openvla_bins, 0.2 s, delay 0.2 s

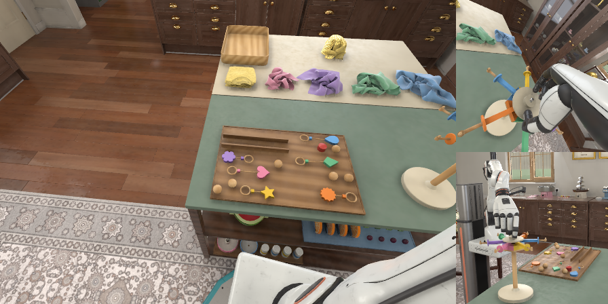R 735 -40 600, 1 61 79, 81 -47 35, 34, tips 21 27 162, 23 102 158, 9 62 105, -14 58 90, -30 55 84. Base. Camera 1514, 0 -62 -79

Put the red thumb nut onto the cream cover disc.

128 115 111 128 128 128 58 132 134 124 128 128 128 128 128 128 128 128 129 128 128 128 128 128 128
